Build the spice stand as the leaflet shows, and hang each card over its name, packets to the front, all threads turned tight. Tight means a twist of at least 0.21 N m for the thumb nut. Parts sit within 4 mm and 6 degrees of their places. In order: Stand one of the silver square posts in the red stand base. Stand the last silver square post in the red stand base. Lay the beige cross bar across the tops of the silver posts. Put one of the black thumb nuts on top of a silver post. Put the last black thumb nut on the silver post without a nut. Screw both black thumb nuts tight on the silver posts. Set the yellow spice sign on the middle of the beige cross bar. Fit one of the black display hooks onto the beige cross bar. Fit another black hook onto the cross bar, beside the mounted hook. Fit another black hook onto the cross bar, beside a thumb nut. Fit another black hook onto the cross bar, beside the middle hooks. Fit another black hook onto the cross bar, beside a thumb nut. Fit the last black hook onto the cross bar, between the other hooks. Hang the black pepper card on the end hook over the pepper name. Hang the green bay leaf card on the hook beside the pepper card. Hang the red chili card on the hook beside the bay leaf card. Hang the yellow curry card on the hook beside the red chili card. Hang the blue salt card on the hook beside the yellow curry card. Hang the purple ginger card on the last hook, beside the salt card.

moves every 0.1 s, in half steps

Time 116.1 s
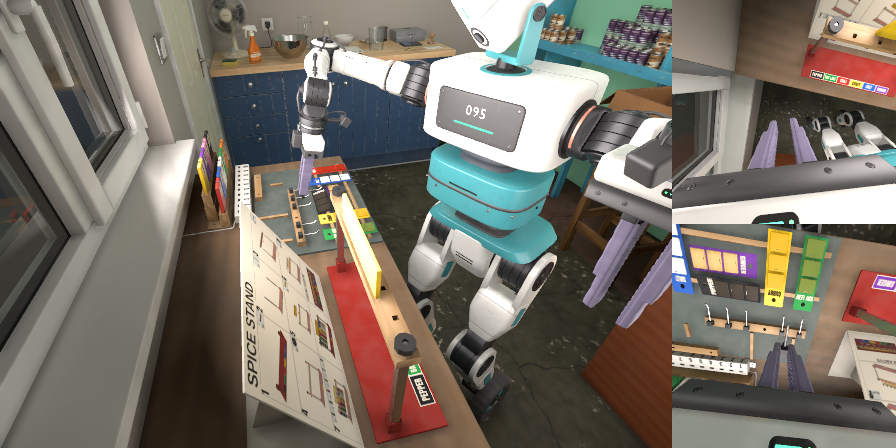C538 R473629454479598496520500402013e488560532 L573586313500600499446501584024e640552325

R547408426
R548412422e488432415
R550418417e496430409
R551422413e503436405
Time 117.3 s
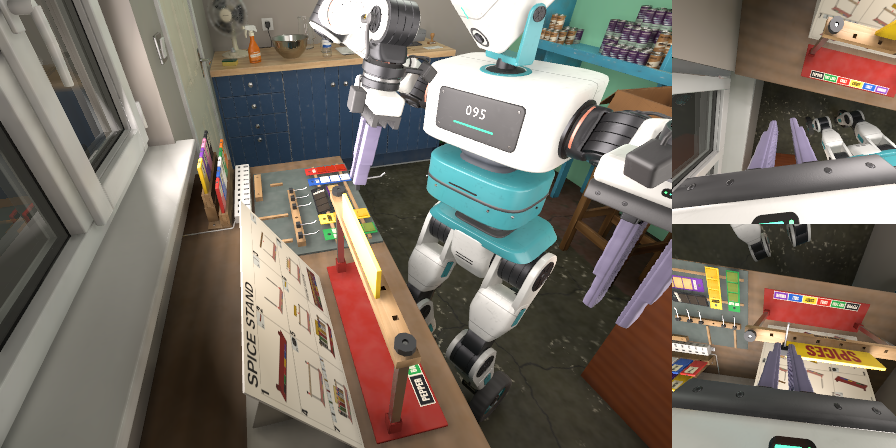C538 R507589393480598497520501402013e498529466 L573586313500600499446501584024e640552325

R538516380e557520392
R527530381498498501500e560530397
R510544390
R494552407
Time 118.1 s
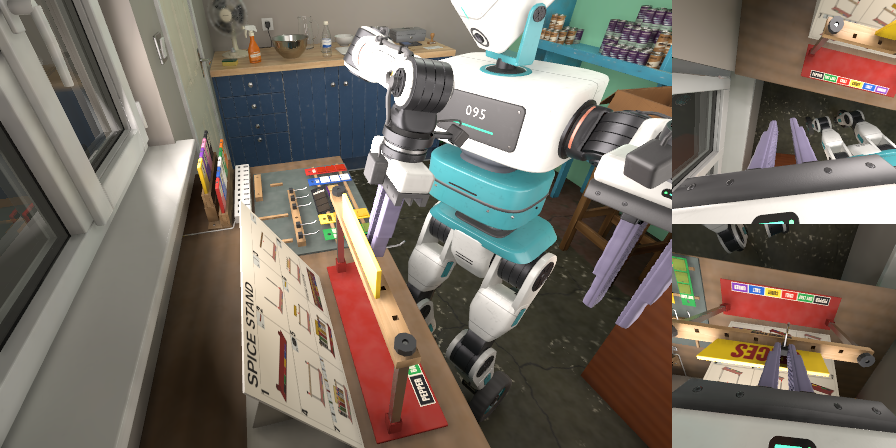C538 R511602360480598496521500402013e514542437 L573586313500600499446501584024e640552325

hold
hold
R496500499499500502500
R497502497498500501500
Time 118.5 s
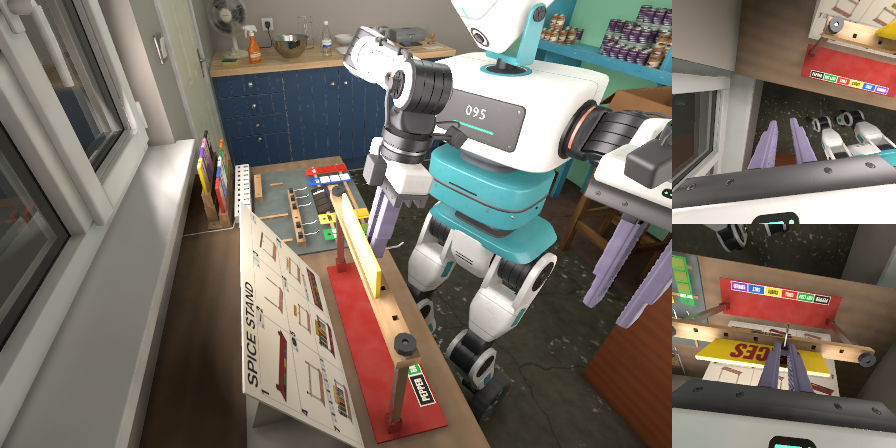C538 R510603360479598496521500402013e514542437 L573586313500600499446501584024e640552325

R499504498
R498506499
R500508500
R500510500
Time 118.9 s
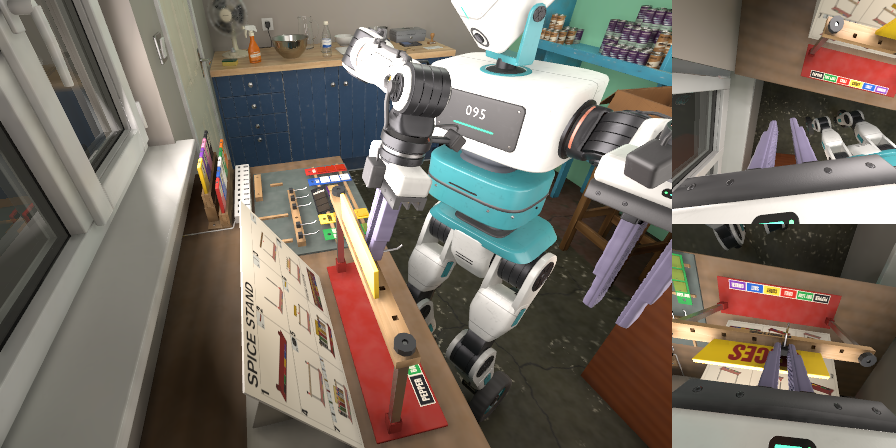C538 R510604359479598495521499402013e513543437 L573586313500600499446501584024e640552325

R500508500
hold
hold
hold
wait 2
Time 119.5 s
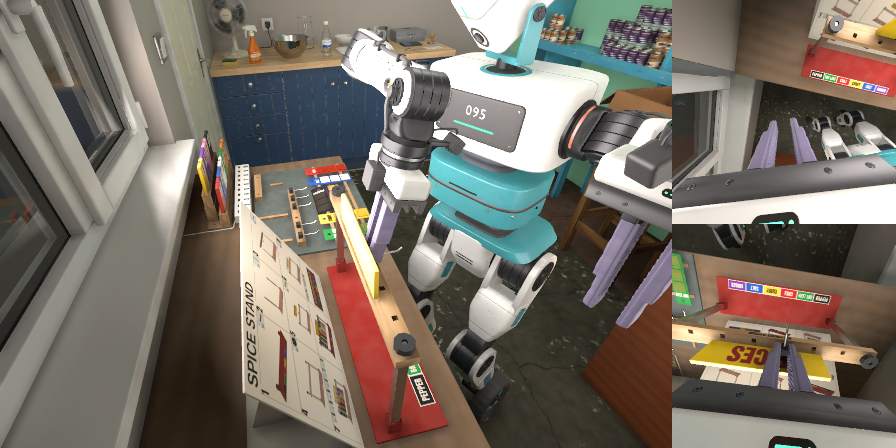C538 R510605359479598495521499402013e513543437 L573586313500600499446501584024e640552325

R502500501
hold
hold
hold
hold
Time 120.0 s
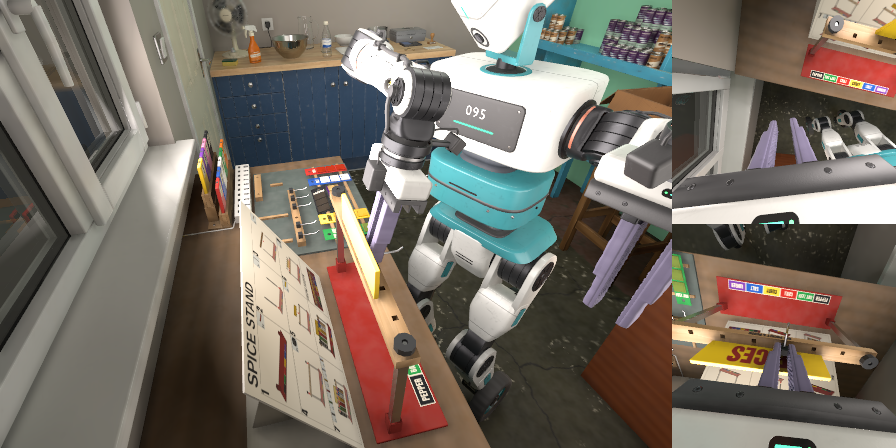C538 R510605359479598495521499402013e513543437 L573586313500600499446501584024e640552325

R500508500
R500516500
R500516500
R500510500
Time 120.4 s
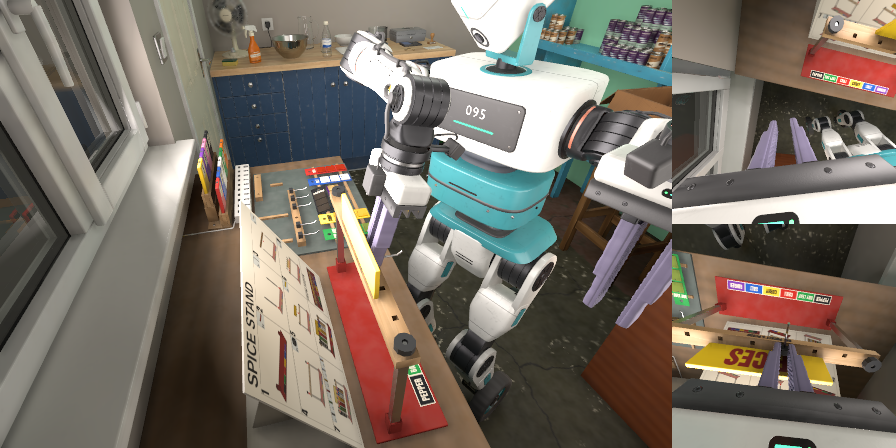C538 R510607359479598495521499402013e512544437 L573586313500600499446501584024e640552325

hold
hold
R500502500500500500511
hold
hold
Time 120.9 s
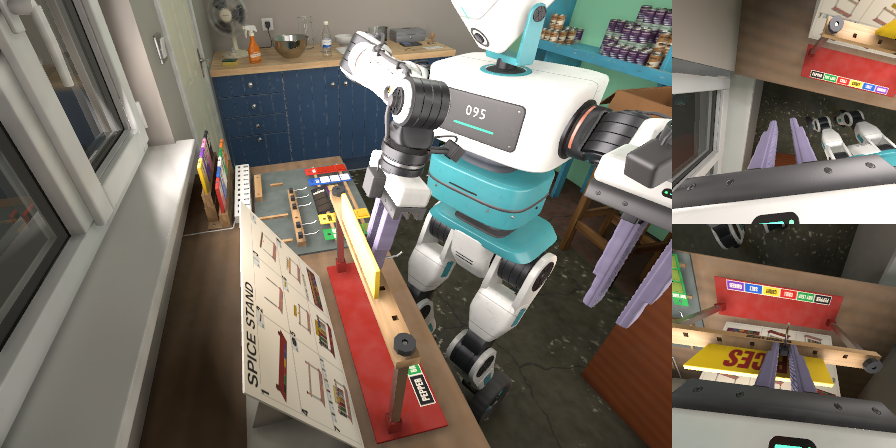C538 R510608359479598495521499402024e512544437 L573586313500600499446501584024e640552325

hold
R500494500
R500472500
R500446500e519476499
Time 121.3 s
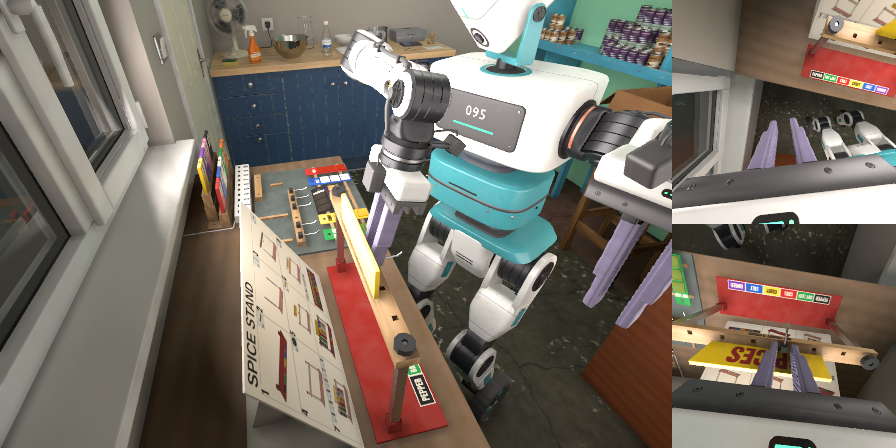C538 R510604359479598495521499402024e513543437 L573586313500600499446501584024e640552325

R500432500e525472499
R498426508e520472504
R489428538e488460532
R477436577
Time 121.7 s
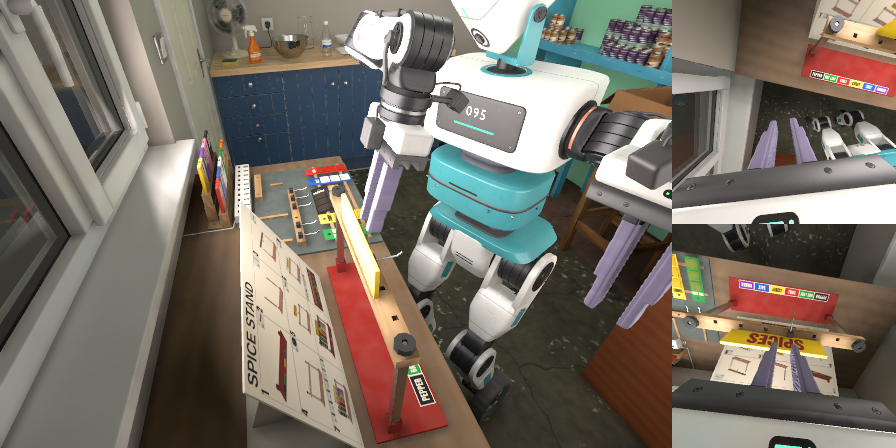C538 R509588365479598495521499402024e515536440 L573586313500600499446500584024e640552325

R467460605
R459488619502502499500e426474609
R454512622e429488614
R452526619e434502616
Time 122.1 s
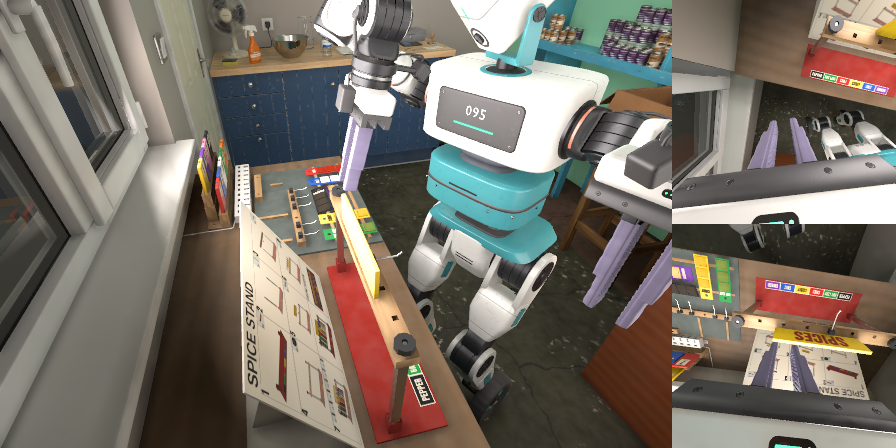C538 R500586390479598495520499402024e499530463 L573586313500600499446500584024e640552325

R452538619e441514614
R451544617e450522614
R452550613e458530613
R454554612e469538612
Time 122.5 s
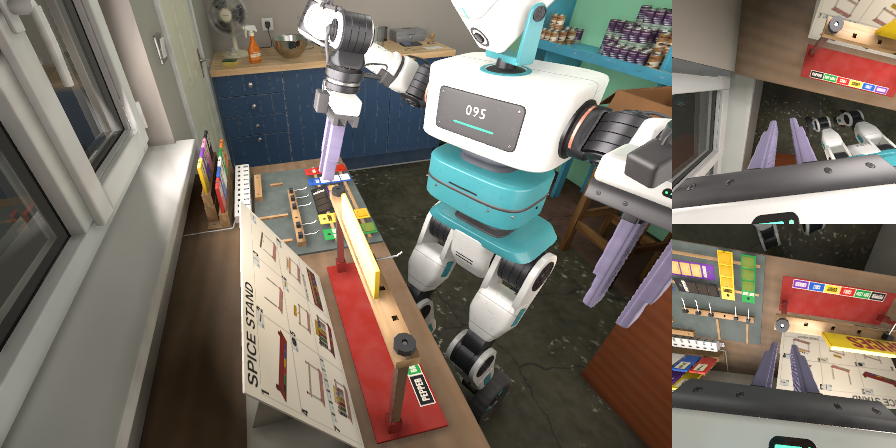C538 R489596415479598495520499402024e488534489 L573586313500600499446500584024e640552325

R455558610e477544612
R454560607e486550611
R454562607e495554609
R457566604
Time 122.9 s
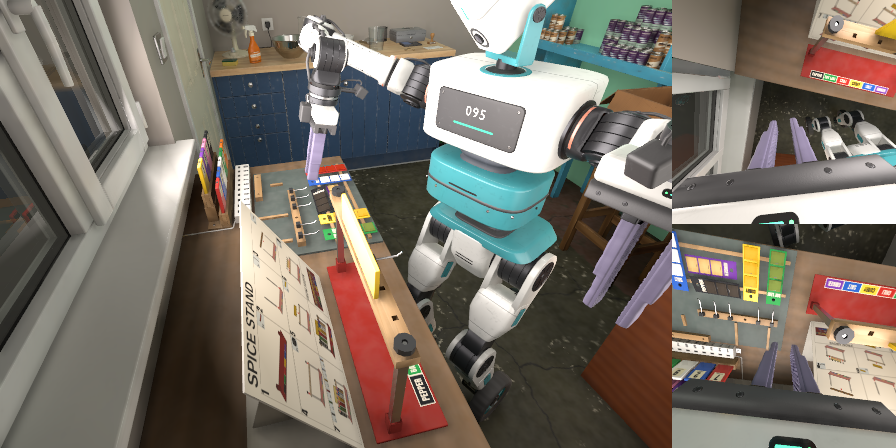C538 R479609439479598495520499402024e485545514 L573586313500600499446500584024e640552325

R457568602
R456572600
R457576598
R460578594
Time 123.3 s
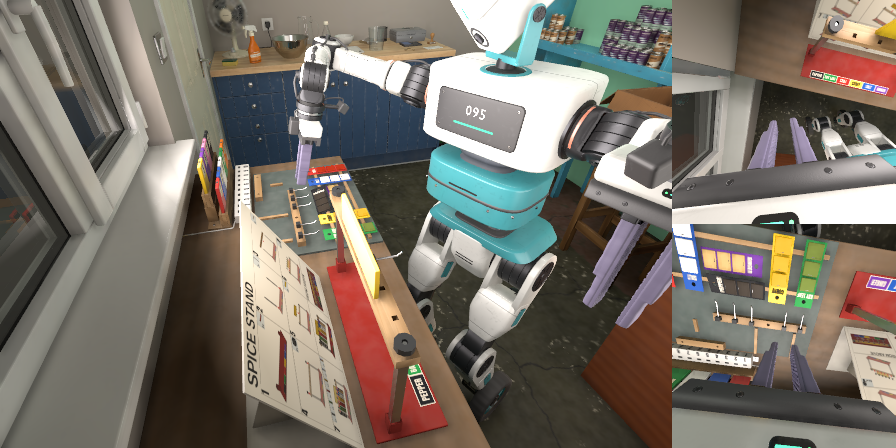C538 R471624458479598495520499402024e490560536 L573586313500600499446500584024e640552325

R461582591
R464588585
R470594574
R476594562
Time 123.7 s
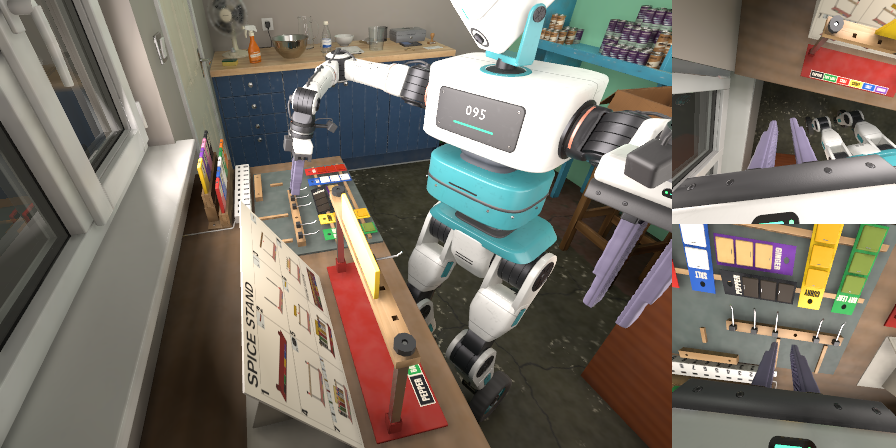C538 R463646478480598495520500402024e500573551 L573586313500600499446500584024e640552325

R484578539
R492554519
R496528505
hold
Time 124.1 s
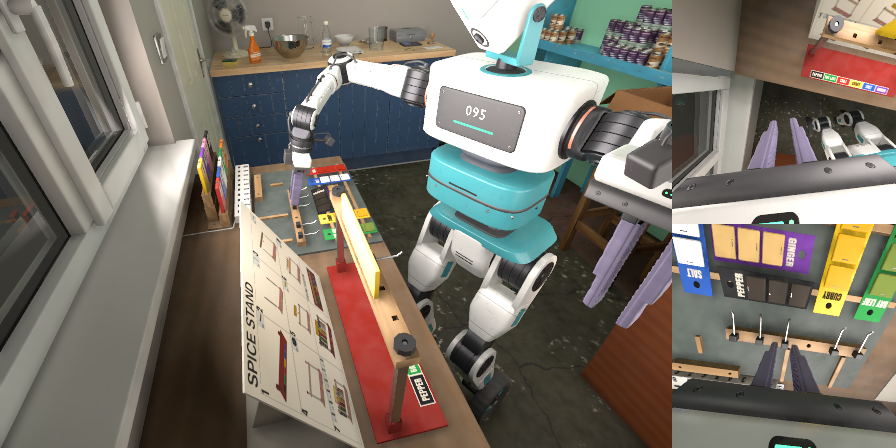C538 R461656482479598496520500402024e503575553 L573586313500600499446501584024e640552325

hold
hold
R502512499501500498500
R502522499
R500524500
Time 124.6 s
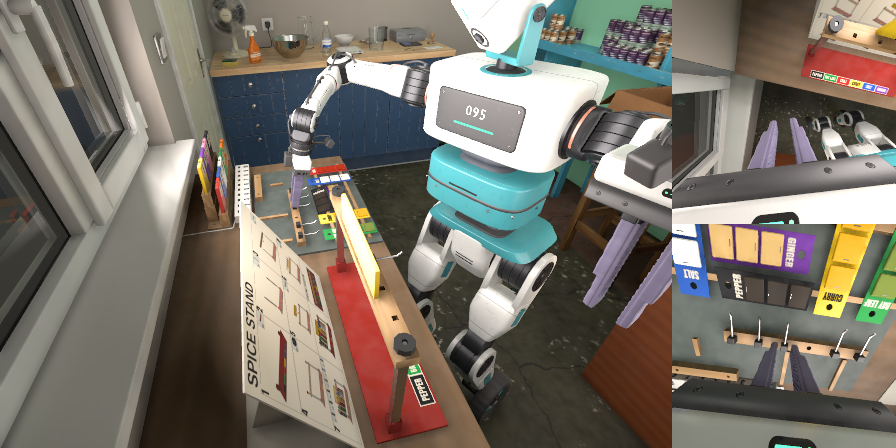C538 R461658482480598496520500402024e502575552 L573586313500600499446501584024e640552325

R499518498
R500512500
R500504500
hold
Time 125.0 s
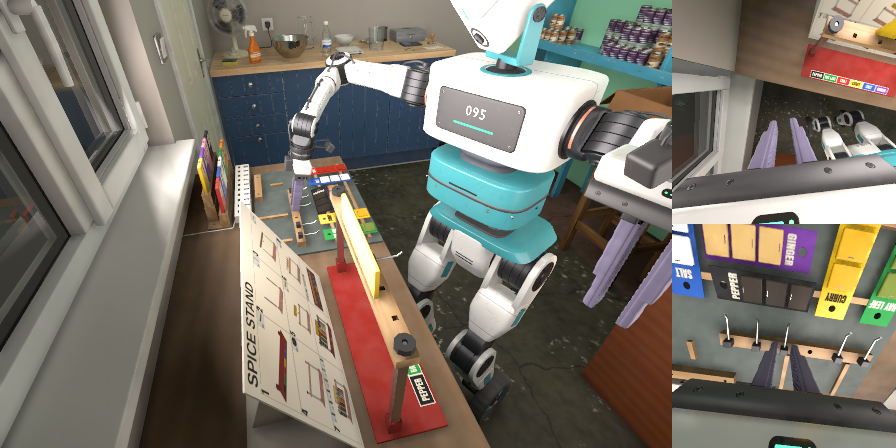C538 R461661482480598496520500402024e501575552 L573586313500600499446501584024e640552325

R500498500500502500476
hold
hold
hold
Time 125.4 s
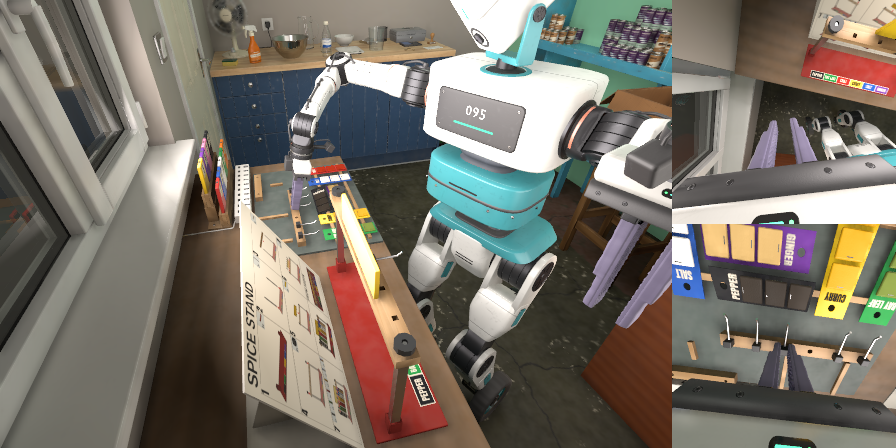C538 R461661482480598496519500402013e501575552 L573586313500600499446501584024e640552325

hold
hold
R500476500
R501448496
R506424481
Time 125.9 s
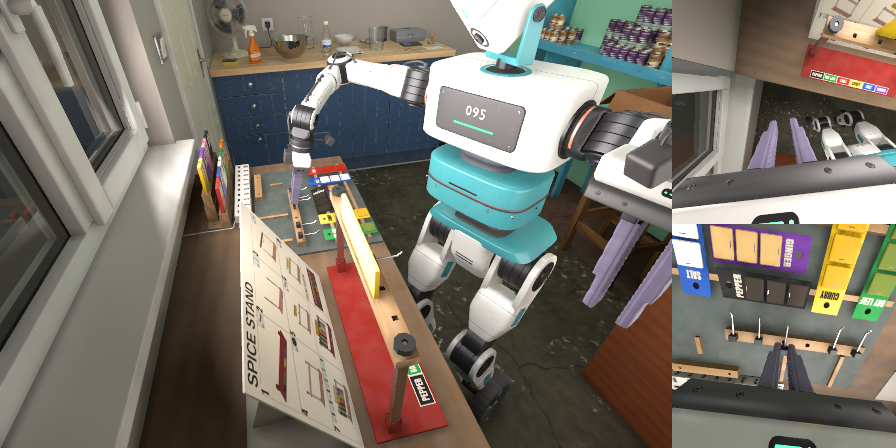C538 R461653481480598496519500402013e502575552 L573586313500600499446501584024e640552325

R511408462
R520400447
R527400437
R534404429e456450443
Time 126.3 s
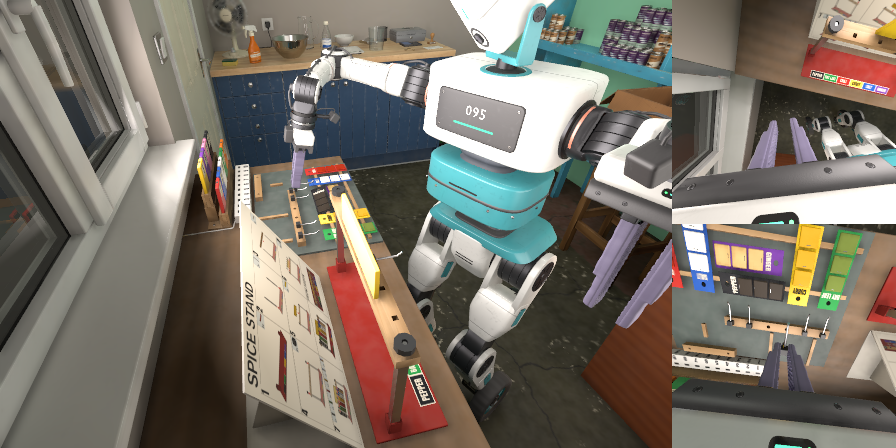C538 R466632469480598496519500402013e496570546 L573586313500600499446501584024e640552325

R539410424e458442438
R546416422e462438430
R552422417e467436421
R555428412498498499500e473436415
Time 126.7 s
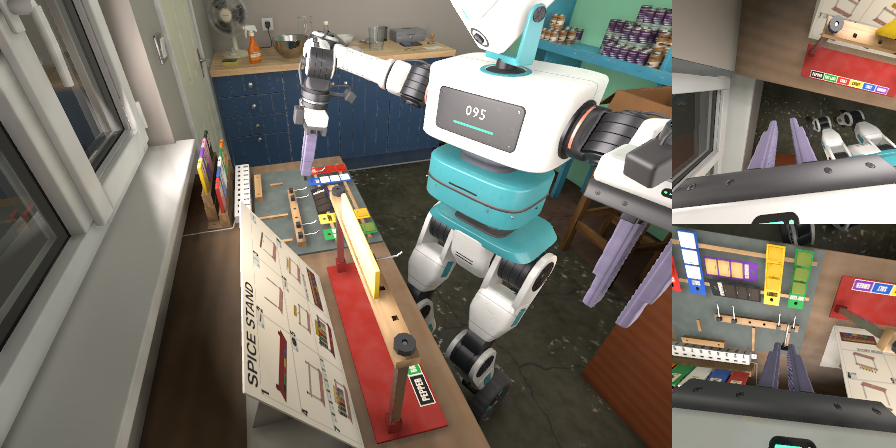C538 R477613451480598496519501402013e487556530 L573586313500600499446501584024e640552325

R558434411e481436409
R560442409e489436403
R561446405
R562452402
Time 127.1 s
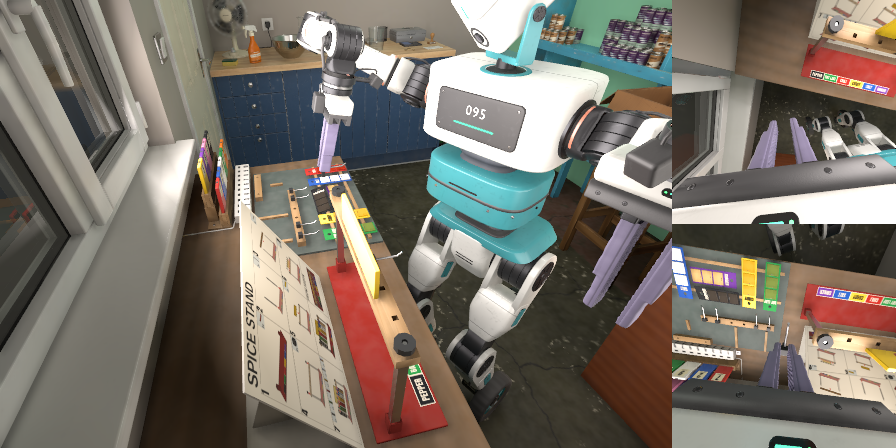C538 R490600431480598496520500402013e485542509 L573586313500600499446501584024e640552325

R562456402
R563462400e524456390
R562468397e533460389
R559476392e539472389
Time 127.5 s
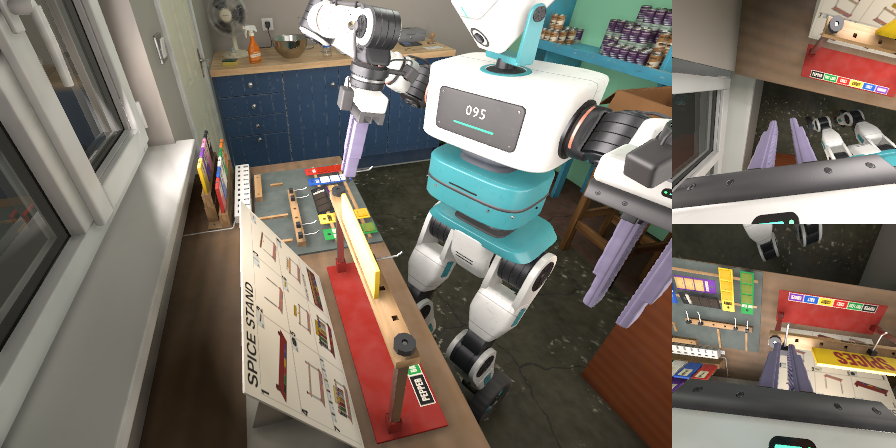C538 R504592408480598497520501402013e490533484 L573586313500600499446501584024e640552325

R556484389e544484388
R547498384e547496389
R532512384e548510395
R503534397e536526413
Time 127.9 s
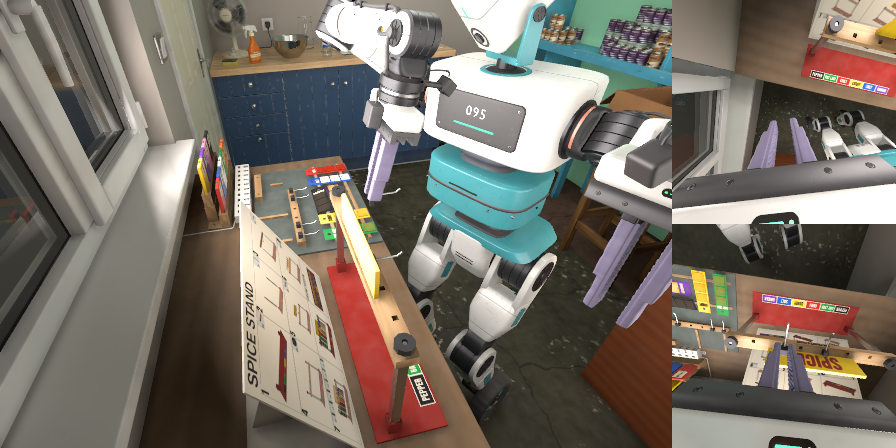C538 R513593384480598497520501402013e500531459 L573586313500600499446501584024e640552325

R479548415e522536433
R470546447e507532462
R471538477
R483520495
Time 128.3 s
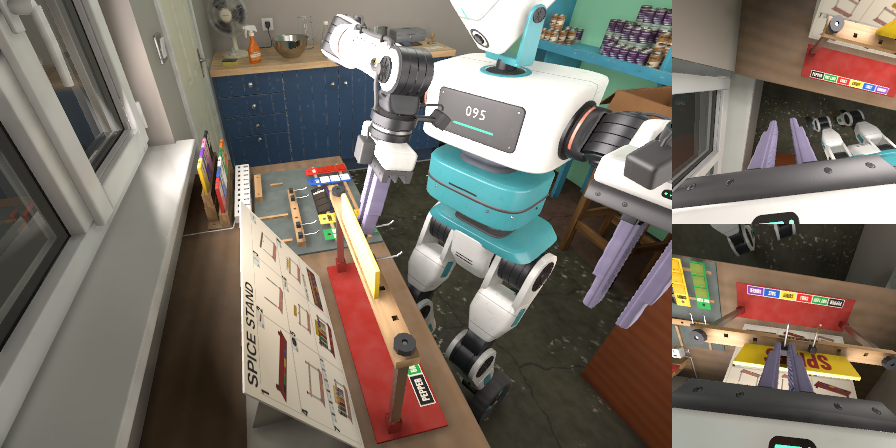C538 R508601374480598496520500402013e503538449 L573586313500600499446501584024e640552325

R491506502
hold
hold
R500504500
R500508500502498501500
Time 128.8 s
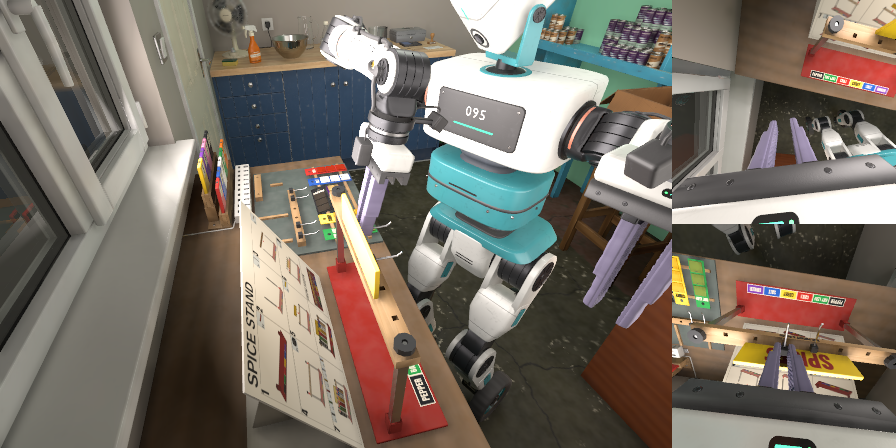C538 R507602374480598495520500402013e502538450 L573586313500600499446501584024e640552325

R500512500
R500514500500500500500
hold
hold
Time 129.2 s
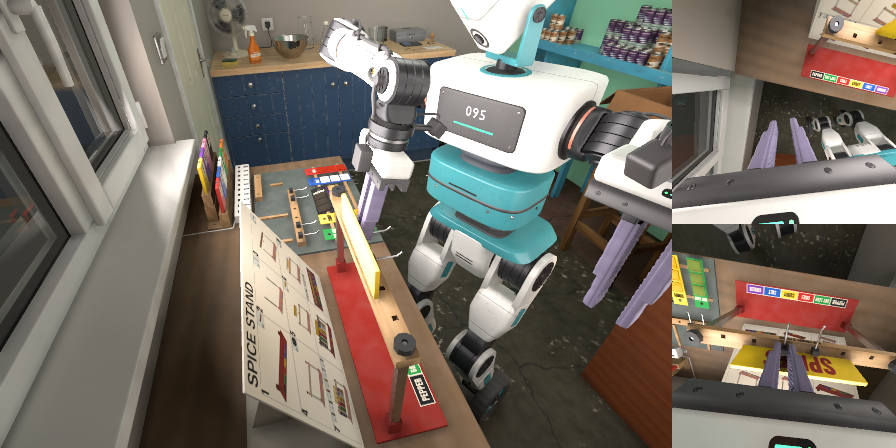C538 R507605374480598496521500402013e502540449 L573586313500600499446501584024e640552325

R500500500
hold
R500502500
R500508500
R500516500
R500514500
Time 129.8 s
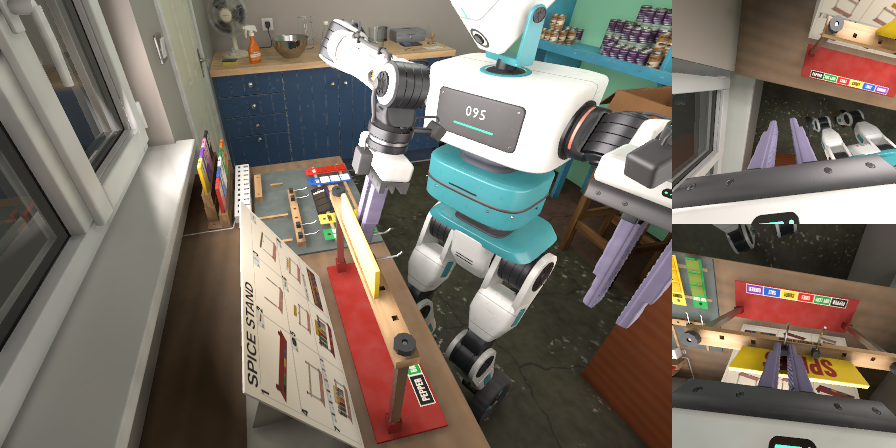C538 R507607374480598496521500402013e501540449 L573586313500600499446501584024e640552325

R500510500
hold
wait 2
R500502500500500500511
hold
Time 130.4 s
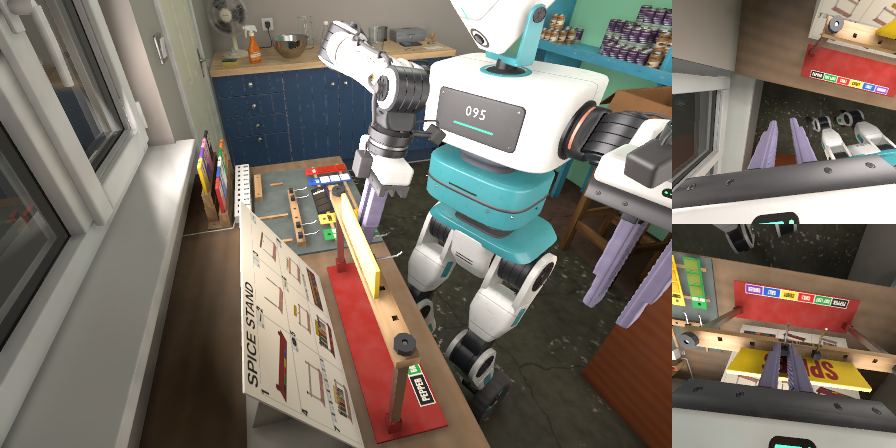C538 R507607374480598496521500402013e501541449 L573586313500600499446501584024e640552325

hold
hold
hold
hold
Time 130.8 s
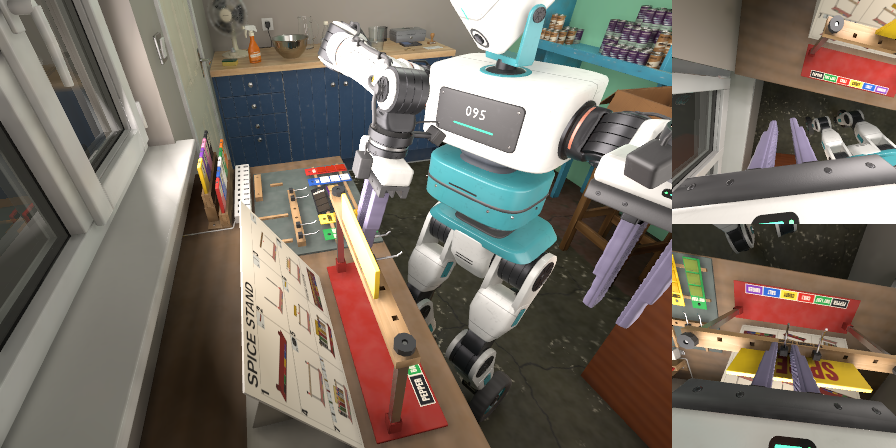C538 R507608374480598496521500402024e501541449 L573586313500600499446501584024e640552325

R500488500
R500464500
R500444500
R500436500e516472503
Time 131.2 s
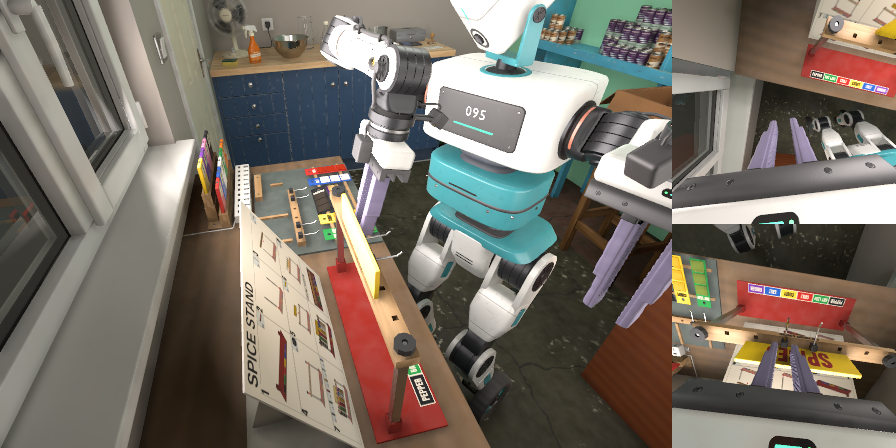C538 R507599374480598496521500402024e502539450 L573586313500600499446501584024e640552325

R500436500e518472501
R500440500e519476499
R500456500
hold
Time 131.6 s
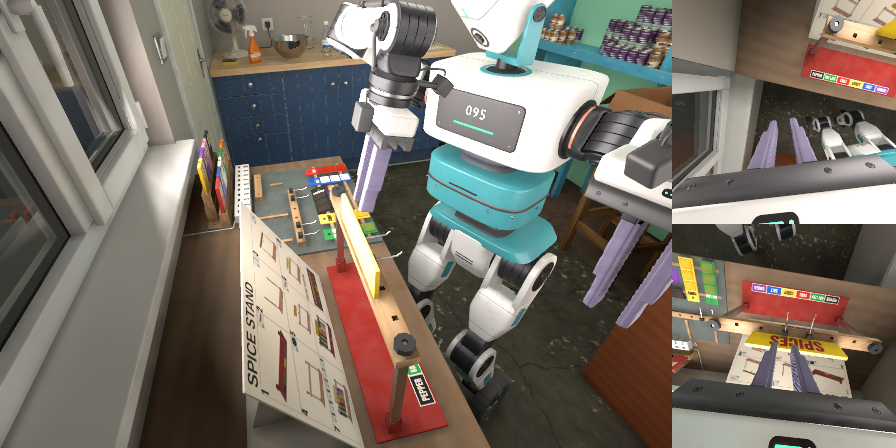C538 R507588374480598496521500402024e506533450 L573586313500600499446501584024e640552325

R500496500
hold
hold
B500500496
B500500484
